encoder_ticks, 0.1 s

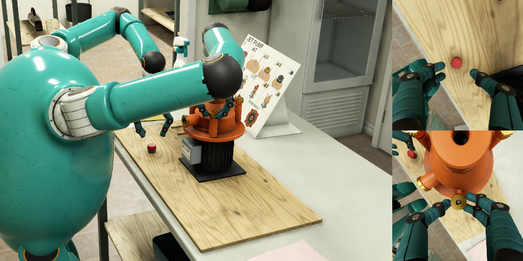R joints 114 67 -80 114 111 -79 97, 417 -115 230, 9 16 -98, 89 -45 1, 23, tips 0 -21 145, 12 23 147, -12 17 145. L joints 100 59 -84 131 -87 78 67, 324 115 85, 0 1 -100, 90 -43 -1, 46, tips 0 32 145, 12 -31 147, -12 -31 147. Torso joints 473. Base. Camera -228 -1359 813, 39 82 -42, 91 -42 4
3348,2814,1136,3340,3312,1154,3152,23,0,-21,145,12,23,147,-12,17,145,3186,2716,1091,3538,1059,2937,2816,46,0,32,145,12,-31,147,-12,-31,147,473,0,0,2048

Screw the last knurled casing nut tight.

3338,2810,1148,3338,3308,1148,2931,34,0,-26,145,12,26,147,-12,26,146,3185,2716,1090,3538,1058,2936,2816,46,0,32,145,12,-32,147,-12,-31,147,474,0,0,2048
